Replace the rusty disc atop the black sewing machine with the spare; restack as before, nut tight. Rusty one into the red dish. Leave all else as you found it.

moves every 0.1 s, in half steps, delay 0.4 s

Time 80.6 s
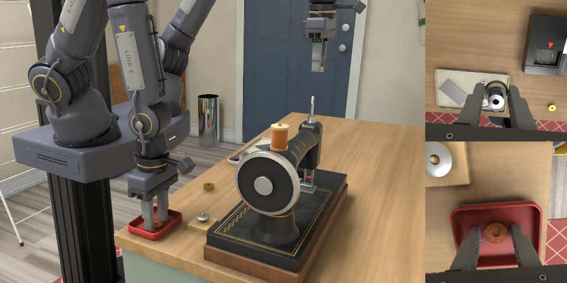C518 R472602425500600500453500412040e455465432 L570531496500600500451500413029e505457548

R498466501
R501448502
R510442501
R531454500
R556470500500502500500
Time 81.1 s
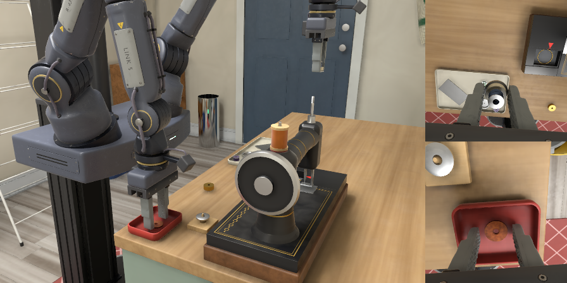C518 R472598425500600500453500412040e451462433 L571531496500600500451500413029e505457548

R573484498
R583492499
R568504501500502500500
R554514501
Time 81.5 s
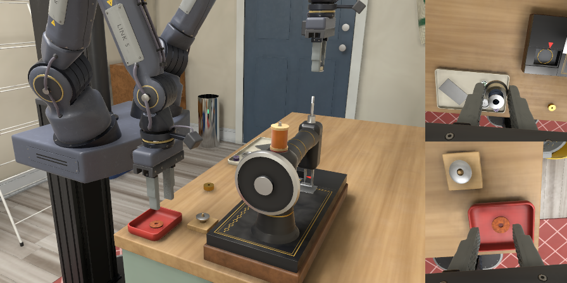C518 R479588425500600500452500412040e443456436 L570531496500600500451500413029e505457548

R529524502
R512528500499500498500
R500518500
hold
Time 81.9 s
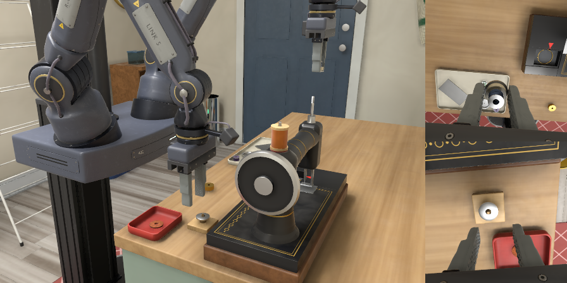C518 R495588425499600500451500413040e451460437 L571531496500600500451500413029e505457548

hold
hold
R498514501
R499526503
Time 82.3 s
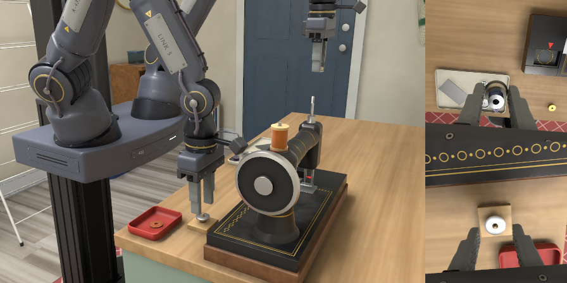C518 R496591425500600500451500413040e455463437 L570531496500600500451500413029e505456548

R499532503
R498526501
R497516502
hold
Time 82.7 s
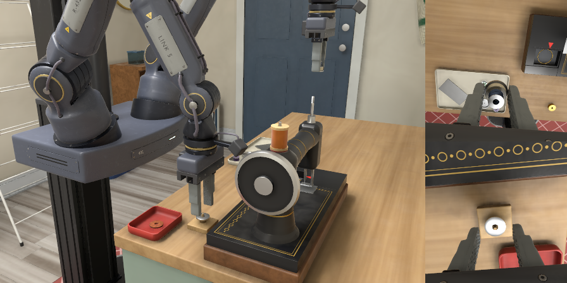C518 R497594425500600500451500413040e457464436 L570531496500600500451500413029e505457548

hold
R496500500500500500481
hold
hold
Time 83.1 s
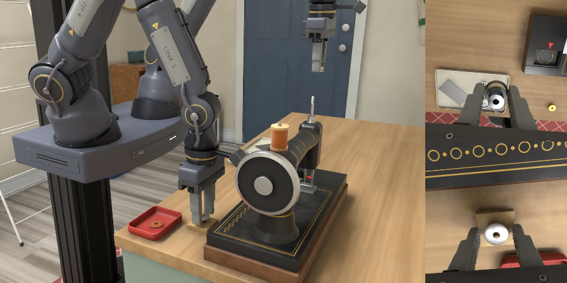C518 R497598425500600500451500413040e460467436 L570531496500600500451500413029e505456548

hold
hold
hold
hold
hold
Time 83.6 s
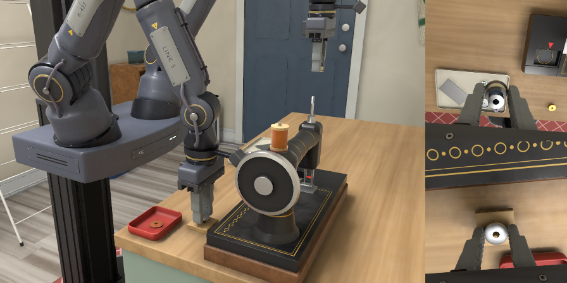C518 R497598425500600500451500413029e460467436 L570531496500600500451500413029e505456548

R498482501
R498460501
R501436502
R505420504
R513404506
R518394508
R518392508
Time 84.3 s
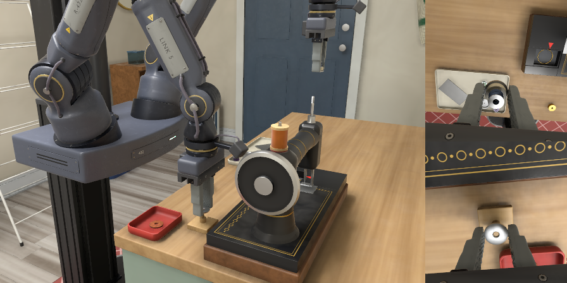C518 R497589425500600500451500413029e454462437 L570531496500600500451500413029e505456548

R518394508
R520394509
R522394510
R533398513
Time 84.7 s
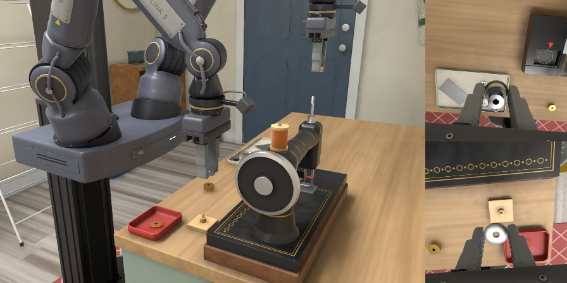C518 R501567426500600500451500413029e440453441 L570531496500600500451500413029e505457548

R548406518
R567426523
R584446527
R596468532
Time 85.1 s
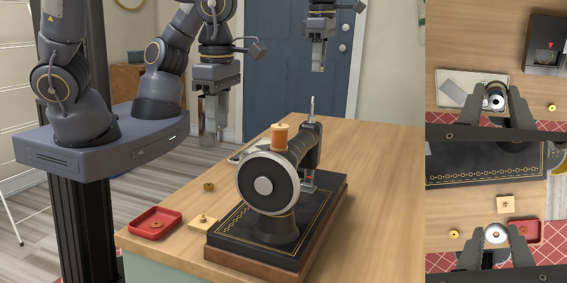C518 R507543428500600500451500413029e432450443 L570531496500600500451500413029e505457548

R601486533
R601498533
R599504534
R587506530
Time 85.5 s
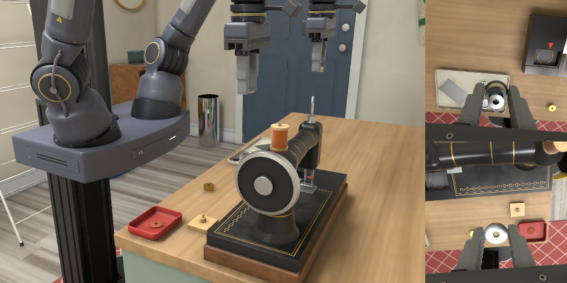C518 R525530433500600500451500413029e444453447 L571531496500600500451500413029e505457548

R570510524
R542522517
R514532508
R499522503
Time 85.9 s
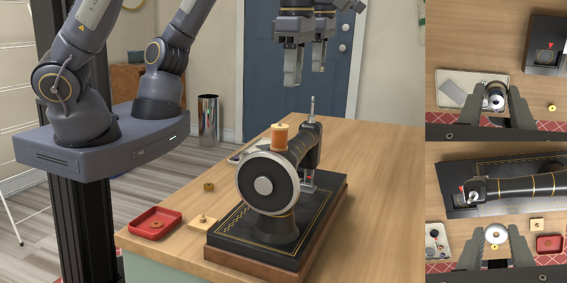C518 R548530440499600500451500413029e464464452 L571531496500600500451500413029e505456548

R494510501
R491506501498500501500
hold
hold
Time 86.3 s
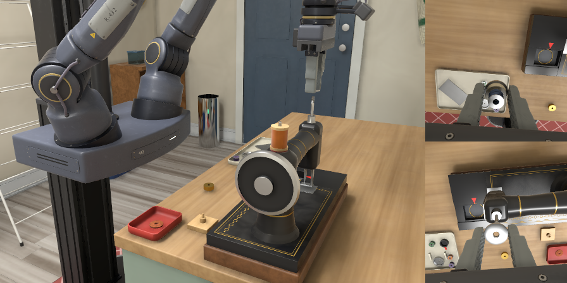C518 R555534442500600500451500413029e471470453 L571531496500600500451500413029e505456548

R491512501
R491524501
R491532501
R491532501
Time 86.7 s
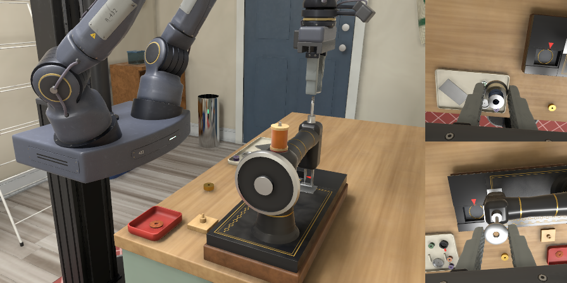C518 R555534442500600500451500413029e471470453 L571531496500600500451500413029e505456548

R494532501
R494530501
R494530501
R494526501500500500511
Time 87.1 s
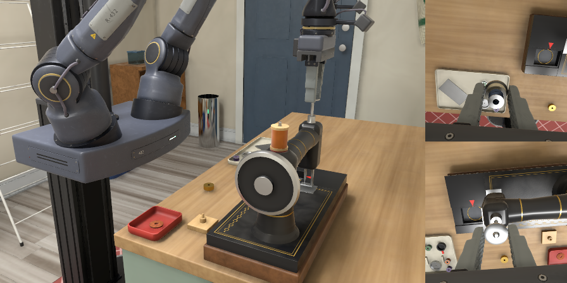C518 R555540442499600500451499413029e471471453 L571531496500600500451500413029e505456548

R491518501
hold
R494502501
hold
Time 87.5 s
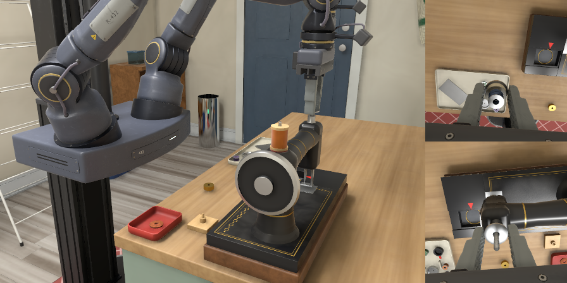C518 R555546442499600500451499413029e472472453 L571531496500600500451500413029e505456548

hold
hold
hold
R494478501
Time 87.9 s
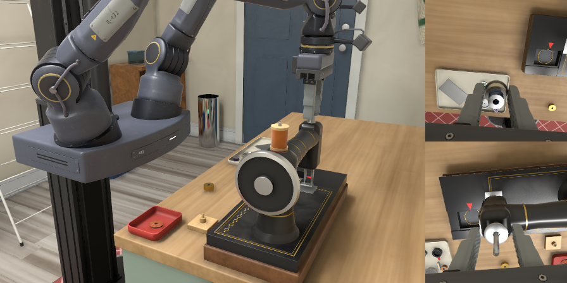C518 R555547442499600500451499413040e472472453 L571531496500600500451500413029e505456548

R494454501
R492436502
R486432504
R467452515
R445478525
R424494536
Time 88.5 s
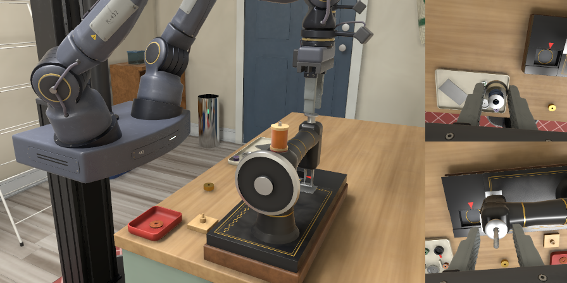C518 R555540442499600500451499413040e471471453 L571531496500600500451500413029e505456548

R408502545e461468509 L495500499
R400506550e457470509 L490500483
R398510551500500500500 L485500463
R403522548 L478500439
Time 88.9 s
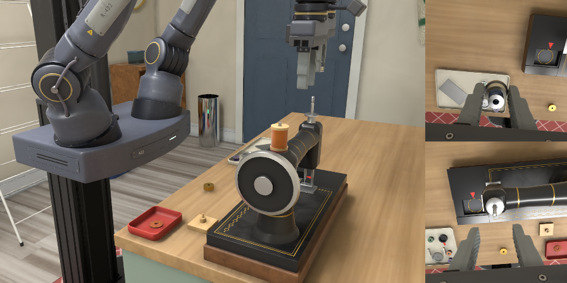C518 R547531445499600500451499413040e461462454 L571531496500600500451500413029e505456548

R405538547 L471502420
R415558541 L466502408
R430576535 L465502407
R446590527 L468502407
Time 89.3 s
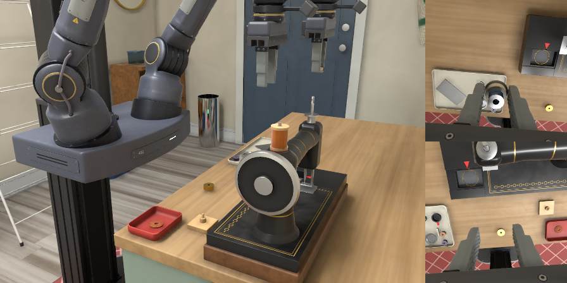C518 R527533456500600500451500413040e443451456 L569531490500600500451500413029e505458544

R457600521500500500500 L468502407
R464604517 L466502408
R469604514 L467502413
R470604516 L468504423
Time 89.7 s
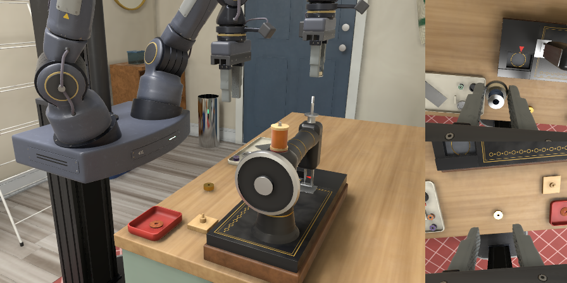C518 R510547464500600500451500413040e438449457 L563531470500600501451501413029e506462530

R470604516 L472508442500500500500
R478604513 L478516467
R485596509 L487520487
R490576506 L493516500
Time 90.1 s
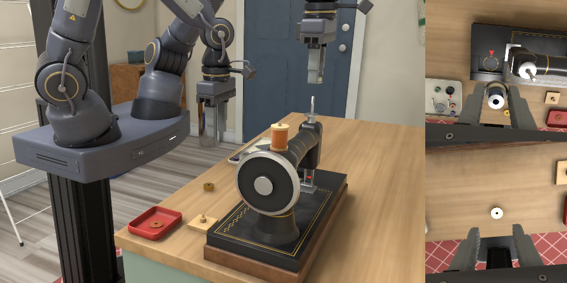C518 R503570467500600500451500413040e448453461 L557531450500600501451500413029e506469515

R495550503 L491510505
R499524503
R499508503
hold
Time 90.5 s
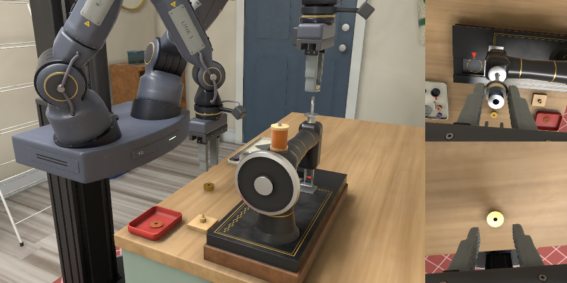C518 R499592469499600500451499413040e463462466 L554534442500600500451500413029e506473511

R497500502
hold
hold
L492508510
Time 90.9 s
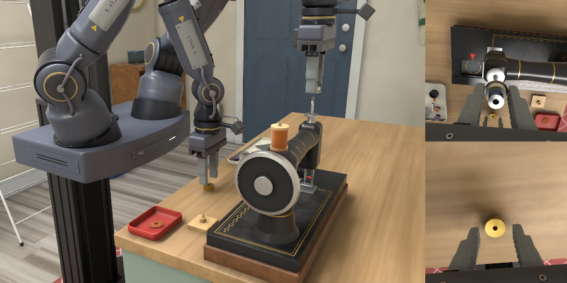C518 R499596469500600500451500413040e466464467 L554534442500600500451500413029e505472511

R498500504
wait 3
R498510504 L491514508
R498518504 L492522507
R498522501 L494524506
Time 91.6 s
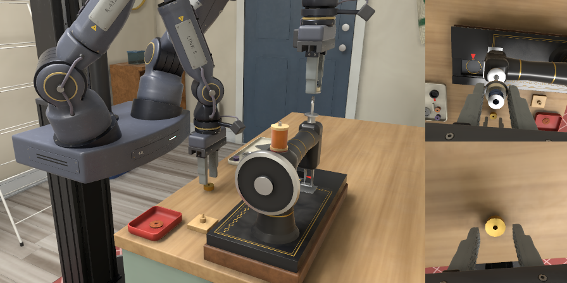C518 R499596470500600500451500413040e466464467 L554534442500600500451500413029e506472511

R498520501 L493524504
R497520502 L493524504
R498518504 L494524506
R498510504 L494522506
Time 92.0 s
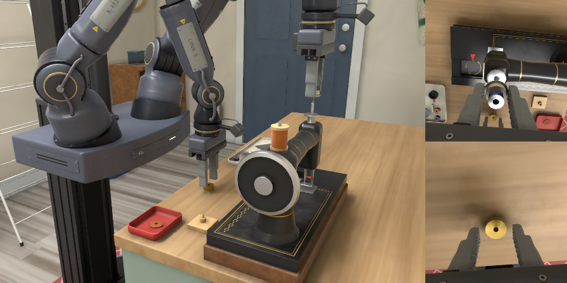C518 R499599470500600500451500413040e468466467 L554537442500600500451500413029e506473511

R497504502 L493522504
L493522504499500498500
L496520505
L496512505
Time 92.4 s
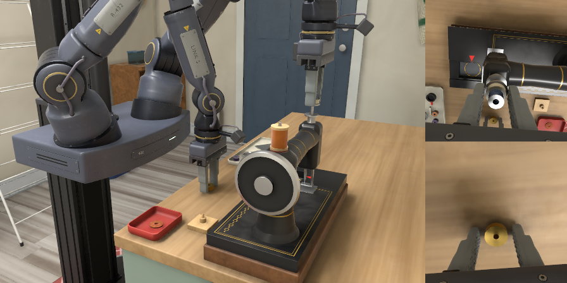C518 R499602470500600500451500413040e470468468 L554542442500600501451500413029e507473510

hold
hold
R497502502500500500479 L495502503500500500511
hold
